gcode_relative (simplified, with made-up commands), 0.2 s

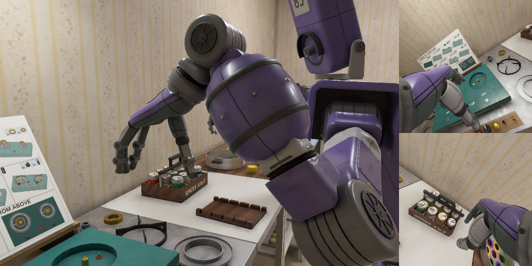R 501 -294 1083, 1 0 -100, 99 -11 1, 27, tips 14 18 124, 15 76 126, 7 43 74, -10 40 66. L 370 442 1146, 0 0 -100, -100 0 0, 96, tips 15 12 123, 21 -106 124, 4 -106 125, -13 -107 122. Base. Camera 124 882 1292, 36 -92 -17, -93 -36 -1

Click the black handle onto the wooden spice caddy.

T1 G91 G1 X-14.1 Y-7.6 Z5.1 A0.2 B0.1 C-0.1 S27.0
